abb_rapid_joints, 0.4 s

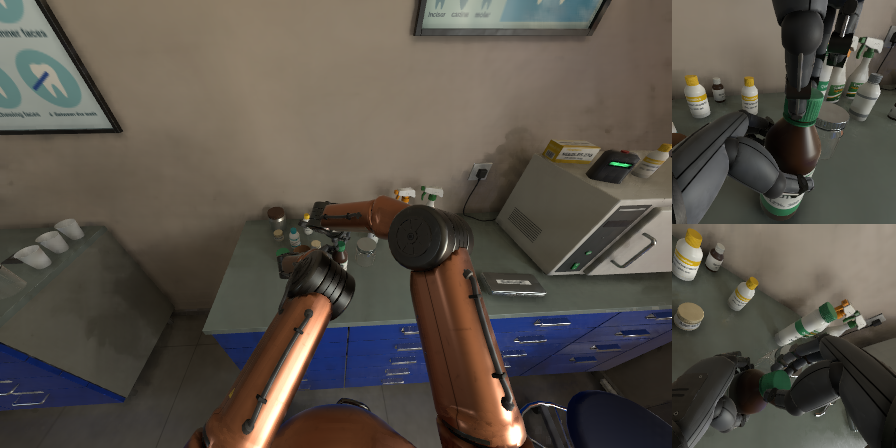R joints -13 54 12 79 -76 58 100, 614 -48 171, 0 1 -100, 81 -58 -1, 20, tips 9 21 104, 20 51 105, 3 56 105, -8 36 47. L joints -39 84 -59 88 137 65 -60, 611 -51 94, -1 -81 -58, -100 1 1, 49, tips 12 -7 104, 17 -66 106, 4 -69 105, -10 -68 102. Torso joints 201. Camera 66 -5 721, 76 -4 -64, -6 -100 0
T_ROB_R: MoveAbsJ [-13.4,54.3,11.6,79.0,-76.2,58.3,99.9], vmax, fine, tool0;
T_ROB_R: g_MoveTo 19.7;
T_ROB_R: Set_thumb [9.5,21.2,104.3];
T_ROB_R: Set_index [19.8,50.7,104.6];
T_ROB_R: Set_middle [2.7,56.3,105.4];
T_ROB_R: Set_ring [-8.2,35.9,46.8];
T_ROB_L: MoveAbsJ [-39.2,84.1,-59.5,88.2,136.6,65.4,-60.2], vmax, fine, tool0;
T_ROB_L: g_MoveTo 48.6;
T_ROB_L: Set_thumb [11.8,-6.6,104.4];
T_ROB_L: Set_index [17.2,-66.4,105.5];
T_ROB_L: Set_middle [4.1,-69.2,105.2];
T_ROB_L: Set_ring [-10.1,-67.5,102.3];
Set_torso [201.4];

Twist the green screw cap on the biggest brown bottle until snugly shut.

T_ROB_R: MoveAbsJ [-16.0,57.5,10.0,73.0,-72.0,66.4,105.8], vmax, fine, tool0;
T_ROB_R: g_MoveTo 0.0;
T_ROB_R: Set_thumb [24.2,57.0,87.3];
T_ROB_R: Set_index [17.2,36.5,98.6];
T_ROB_R: Set_middle [4.0,36.8,96.3];
T_ROB_R: Set_ring [-8.1,35.2,47.5];
T_ROB_L: MoveAbsJ [-39.4,84.0,-59.4,88.7,137.1,65.1,-60.3], vmax, fine, tool0;
T_ROB_L: g_MoveTo 34.0;
T_ROB_L: Set_thumb [17.5,-48.7,92.4];
T_ROB_L: Set_index [17.3,-41.9,99.1];
T_ROB_L: Set_middle [4.2,-55.1,101.2];
T_ROB_L: Set_ring [-9.9,-60.2,101.4];
